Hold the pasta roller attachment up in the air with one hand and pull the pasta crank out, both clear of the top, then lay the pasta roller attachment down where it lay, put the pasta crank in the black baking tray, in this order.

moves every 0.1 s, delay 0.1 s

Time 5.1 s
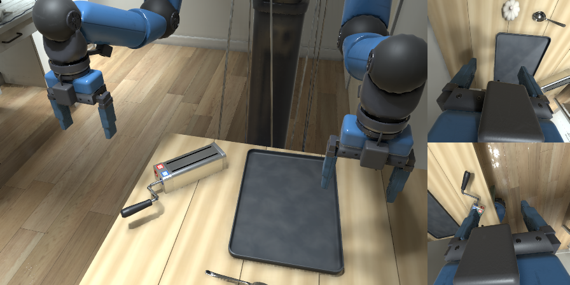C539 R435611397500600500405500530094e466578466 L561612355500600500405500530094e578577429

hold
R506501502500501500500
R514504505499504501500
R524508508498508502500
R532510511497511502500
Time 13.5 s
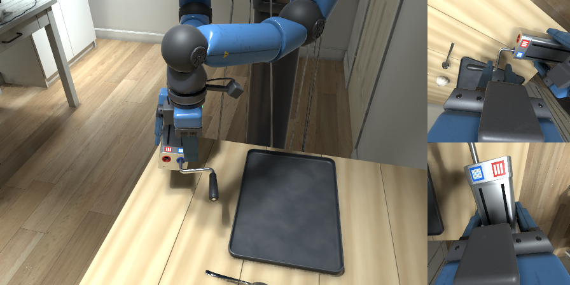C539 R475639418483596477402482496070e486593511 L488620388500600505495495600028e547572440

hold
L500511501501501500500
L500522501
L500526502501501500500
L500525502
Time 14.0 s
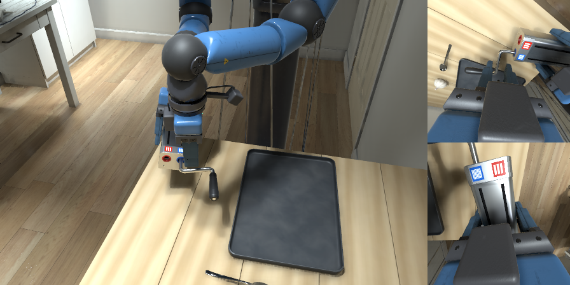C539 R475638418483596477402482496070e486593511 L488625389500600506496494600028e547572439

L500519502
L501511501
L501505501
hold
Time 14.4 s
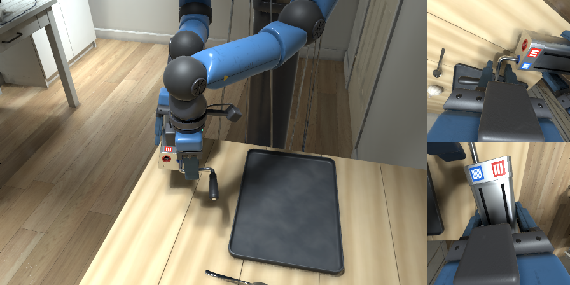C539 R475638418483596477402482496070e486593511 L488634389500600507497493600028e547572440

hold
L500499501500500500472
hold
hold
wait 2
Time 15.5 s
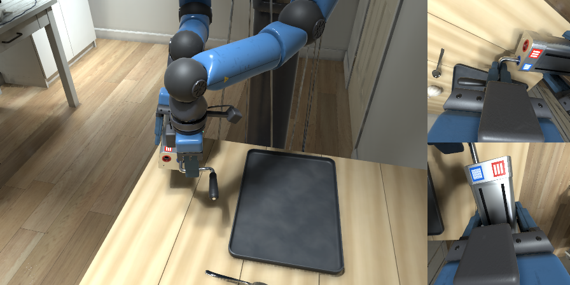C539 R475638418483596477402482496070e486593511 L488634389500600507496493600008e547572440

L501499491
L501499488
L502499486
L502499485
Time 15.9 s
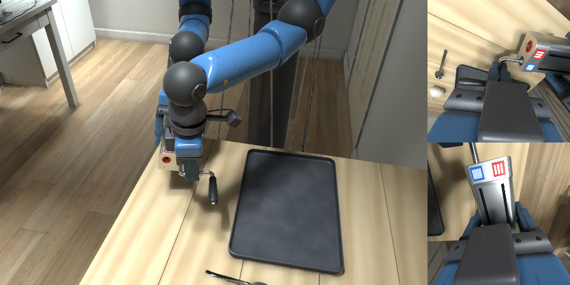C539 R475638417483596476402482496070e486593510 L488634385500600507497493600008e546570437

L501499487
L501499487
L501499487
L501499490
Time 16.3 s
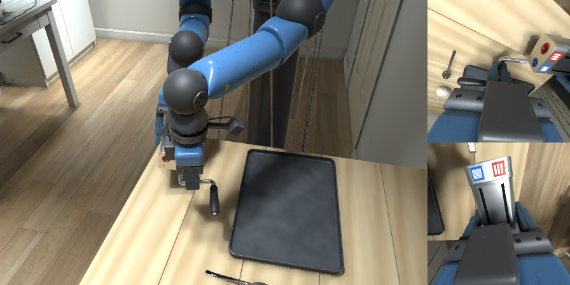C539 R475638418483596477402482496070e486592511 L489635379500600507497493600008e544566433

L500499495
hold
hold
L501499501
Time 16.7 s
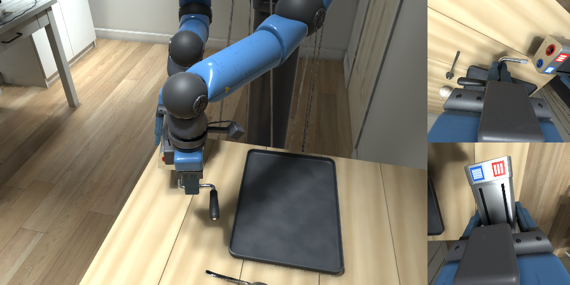C539 R475638418483596477402482496070e486593511 L489634377500600507496493600008e543563431

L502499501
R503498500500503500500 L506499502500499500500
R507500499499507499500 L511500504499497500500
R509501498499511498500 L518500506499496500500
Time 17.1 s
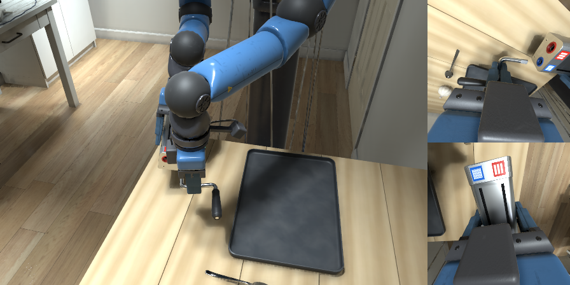C539 R476639418483596477402482499070e486593511 L490634378500600507495493600008e544565431

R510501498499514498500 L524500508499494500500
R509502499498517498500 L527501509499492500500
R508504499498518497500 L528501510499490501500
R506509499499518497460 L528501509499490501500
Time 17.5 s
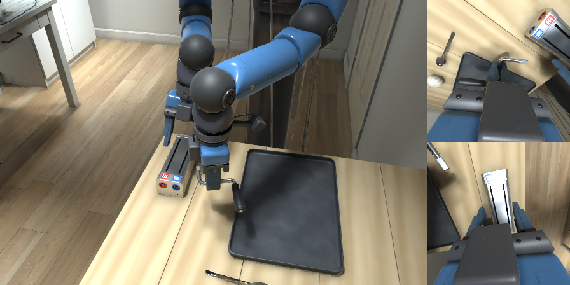C539 R480640417480596479404485523060e486592509 L501635381499600505485495599008e553574438

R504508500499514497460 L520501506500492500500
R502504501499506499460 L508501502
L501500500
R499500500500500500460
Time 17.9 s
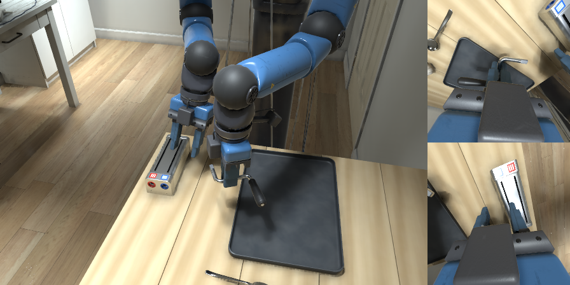C539 R481643416480596481408488538031e487592507 L508635383497600504476495597008e560579442

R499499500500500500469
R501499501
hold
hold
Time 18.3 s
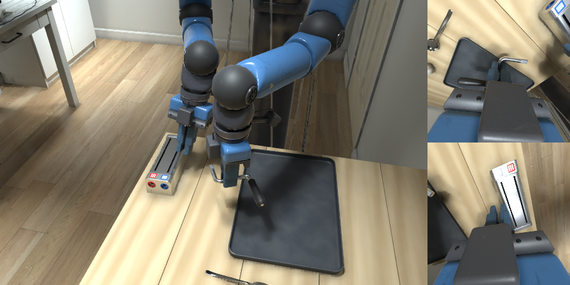C539 R481642416480596481408488538003e487592507 L508635383498600504476495597008e559579443

R493500501500497498540
R486500502500494496540
R482500503500491494540
R481500503500489493540
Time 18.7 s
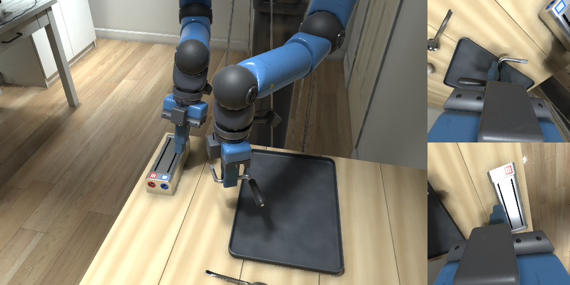C539 R478643417485597479406492532002e486592508 L508635383498600504476495597008e559579442

R483500503500491494540
R487500502500494496540
R493499501500497498540
R498499501500499500540
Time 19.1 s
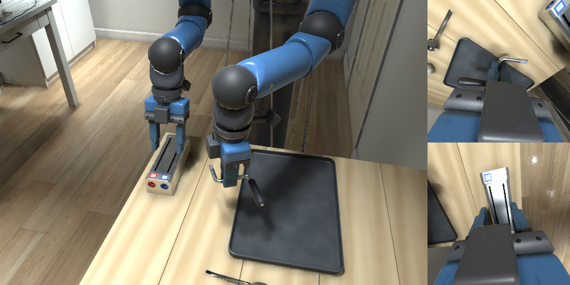C539 R471643418496598478402500521059e486592509 L507635383498600504476495597008e559579443

R500500500500500501527
R500500500
hold
hold
R500513500
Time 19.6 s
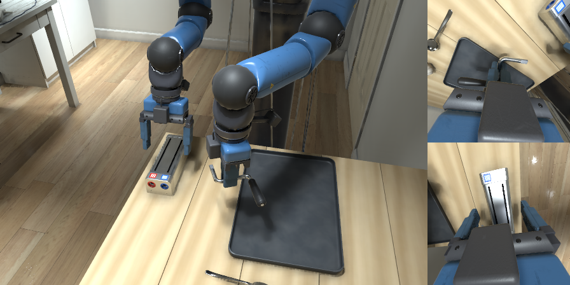C539 R471643418495597478402500520094e486592509 L508635383498600504476495597008e559579442

R500526500
R500532500
R500531500
R500523500
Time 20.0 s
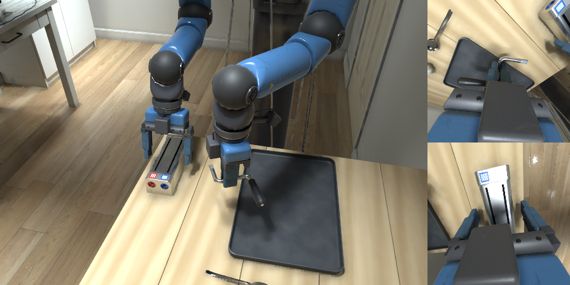C539 R471652418495598478402500520094e486592509 L508635383498600504476495597008e559579443

R500513500
R500506501
hold
hold
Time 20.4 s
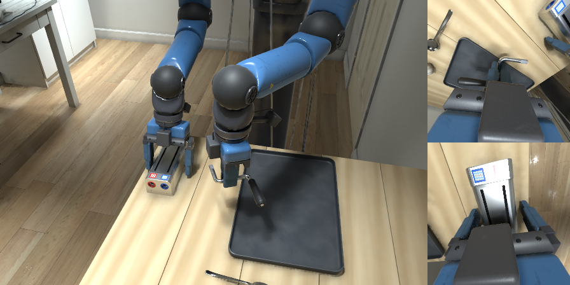C539 R471659418495597478402500520094e486592509 L508635383498600504476495597008e559579443

R500499500500500500460
R500500500500500500460
R500500500500500500460
hold
hold
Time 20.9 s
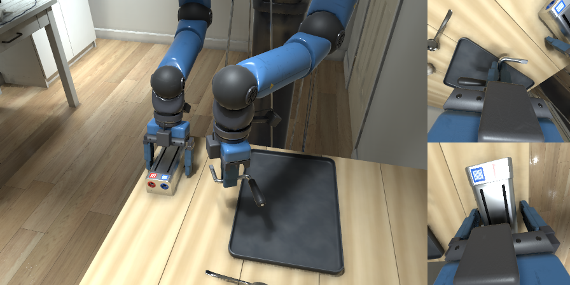C539 R470660418495597478402500520085e486592509 L508635383498600504476495597008e559579442

R500499500500500500460
R500499500500500500490
R500499500500500500490
R500499500500500500490
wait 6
R500499499
hold
hold
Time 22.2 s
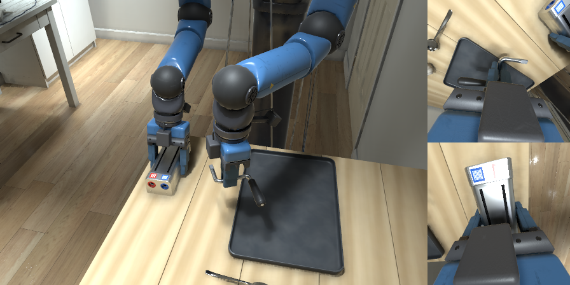C539 R470660418495598478402500520070e486592509 L508635383498600504476495597008e559579443

hold
R501491500499502500500 L504500501500499500500
R503484500499504500500 L509500503500498500500
R505481499500509500500 L513500505499497500500
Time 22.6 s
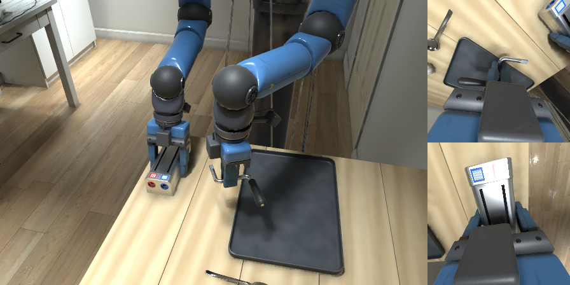C539 R470659418495597478402500522070e486593509 L508636383498600504475495597008e560580443

R507482499500514500500 L516500506499496501500
R508485499500516500500 L519501506499495501500
R508489499500516500500 L520501506499494500500
R508493499500516500500 L519501506499493500500
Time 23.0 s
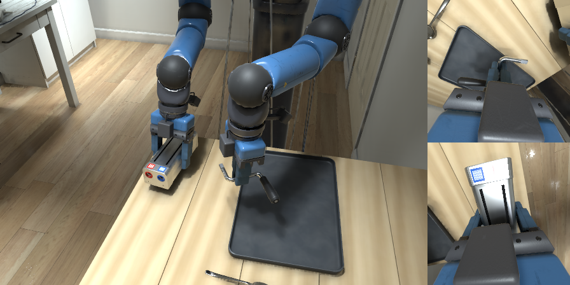C539 R473652417491597480408500540069e486592509 L515636385496600503470496595008e565583447

R509495499500516500500 L518502506499493500500
R510497499500516500500 L519502507500493500500
R510498499500515499500 L519502507500493501500
R509500499500515499500 L519502506499493501500
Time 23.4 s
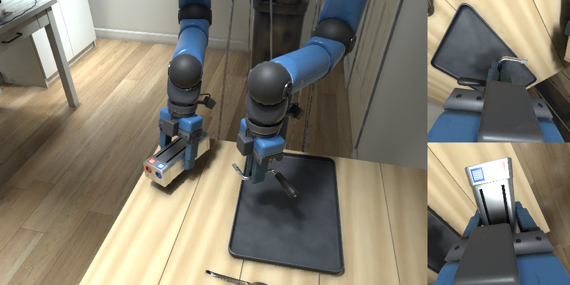C539 R477651416486597483421500561069e486592507 L523637388496600501460497591008e571587452

R509502499500516500500 L520503506499493500500
R509505499500516500500 L519504506499493500500
R509508500500515500500 L518504506499494500500
R507510500500511500500 L517505506499495500500
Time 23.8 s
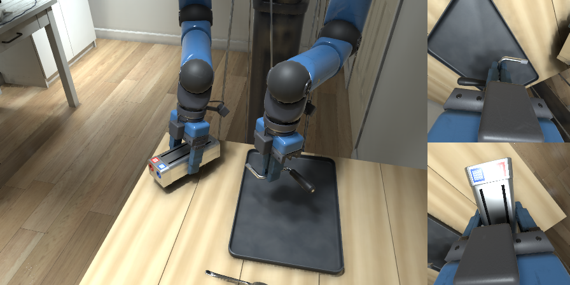C539 R481653416482598487438500579069e487592503 L532639390495600499450498587008e576589458

R505512500500507500500 L514506505499496500500
R503510500 L509506503
R502506501 L505505502500499500500
R501502500 L502503501500499500500
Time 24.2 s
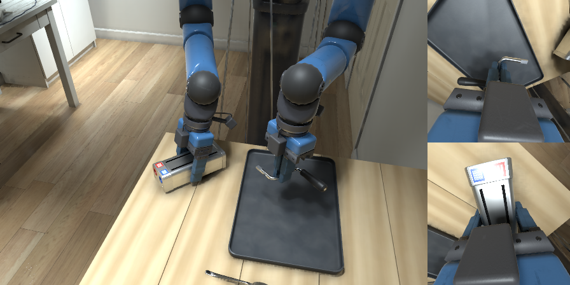C539 R483659416481598489448499586069e487592501 L537641392495600498445499583008e580591462

hold
hold
R500497500
hold
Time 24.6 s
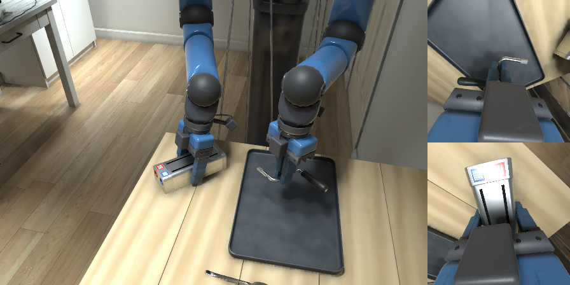C539 R483660416481598489448499586070e487592501 L538642392495600498444499583008e580591463

hold
R501498501 L500499501
R501500501500500500525
hold
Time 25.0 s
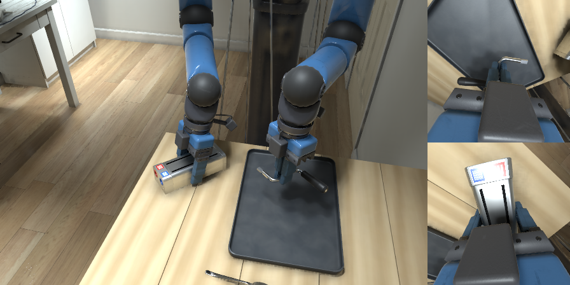C539 R483660415481598489448499586070e487592501 L538642392495600498444499583008e580591463

hold
hold
hold
hold
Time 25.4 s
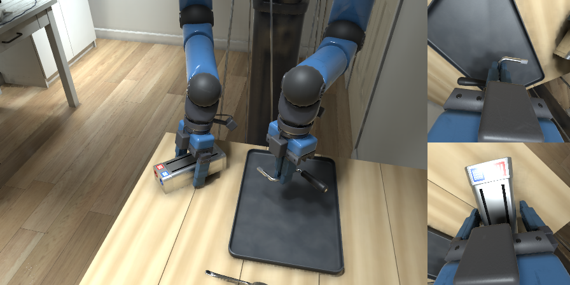C539 R483660415481598489448499586094e487592501 L538642392495600498444499583008e580591463

R500499501 L500500500
R500493501 L500506500
R499484500500501500500 L500514500
R499473500 L500523501
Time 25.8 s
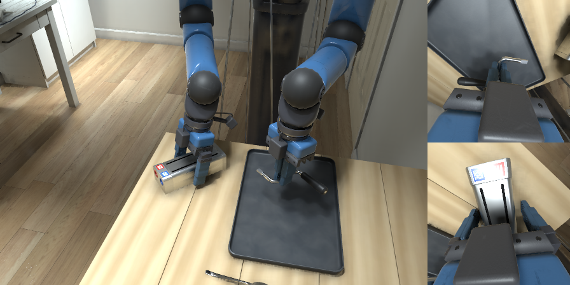C539 R483657416481598489448499586094e487592501 L538644392495600498444499583008e580591463

R500465500 L500529500
R500463500 L500528500
R500464501500500500500 L500523500
R500471500 L500515500
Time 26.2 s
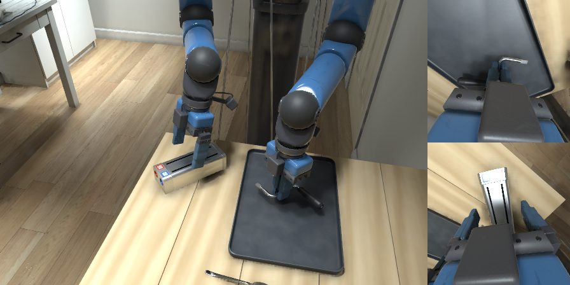C539 R483642416481598489449500586094e487592502 L538657392495600498444499583008e580591463

R500480500 L500509500
R500489500 L500504500
hold
hold
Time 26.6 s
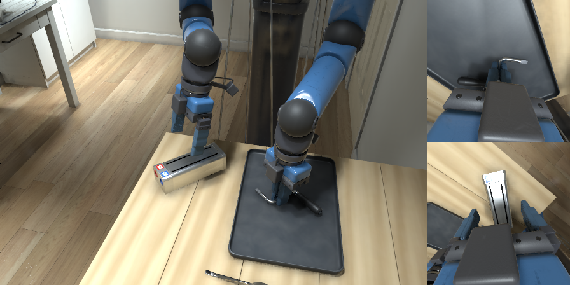C539 R483635416481598489449500586094e487592501 L538660392495600498444499583008e580590462

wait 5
L500500500500500500520
hold
hold
R500500500
hold
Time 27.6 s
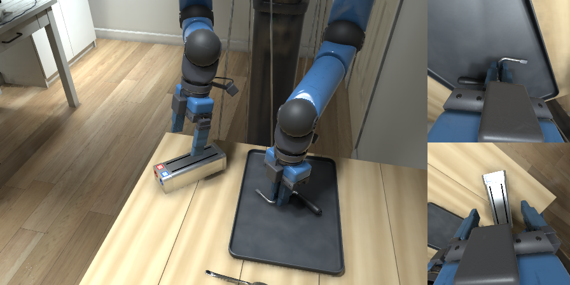C539 R483635416481598489449500586094e487592500 L538660392495600498444499583019e580590462

hold
L500497500
L500489500
L500478500
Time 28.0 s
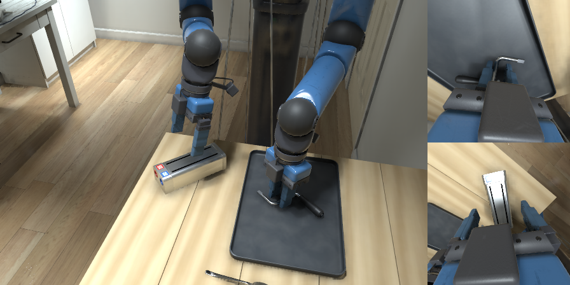C539 R483635416481598489449500586094e487592500 L538659392495600498444499583028e580590462

L500468501
L500463501
L500463500
L500467500
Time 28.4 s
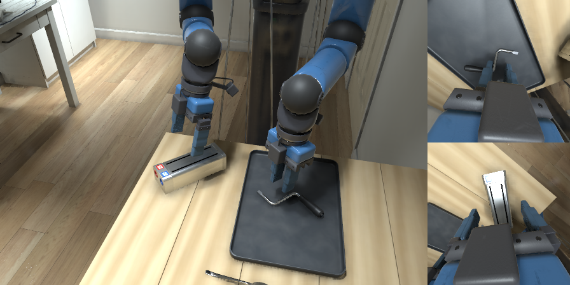C539 R483635416481598489449500586094e487592500 L538645392495600498444499583028e580591463

L500475500
L500484500
L500493500
hold
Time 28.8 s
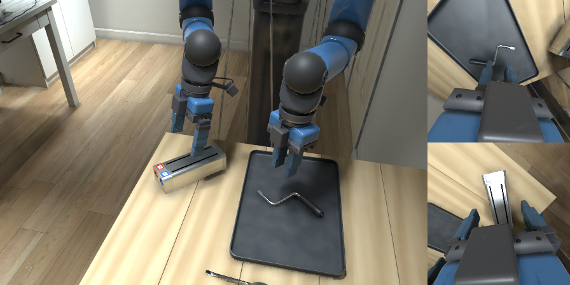C539 R483635416481598489449500586094e487592500 L538635392495600498444499583028e580590462

hold
hold
hold
L500500499
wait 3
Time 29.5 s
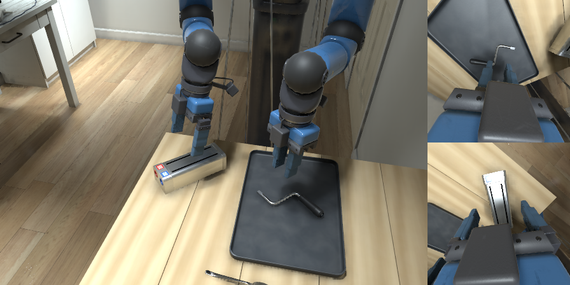C539 R483635416481598489449500586094e487592500 L538635392495600498444499583028e580590462

hold
hold
hold
hold
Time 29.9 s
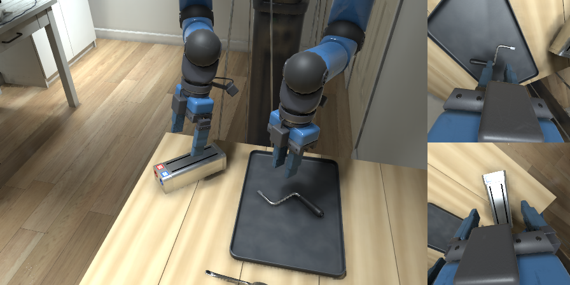C539 R483635416481598489449500586094e487592500 L538635392495600498444499583028e580590462

hold
hold
hold
hold
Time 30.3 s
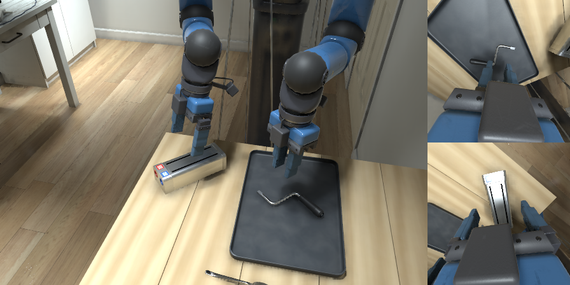C539 R483635416481598489449500586094e487592500 L538635392495600498444499583028e580590462

done
